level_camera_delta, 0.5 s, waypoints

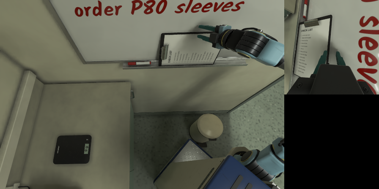R 247 555 542, -38 53 76, -1 -82 57, 30. Camera 1067, -2 92 40, 100 2 0

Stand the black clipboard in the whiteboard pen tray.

R502468424499500500545
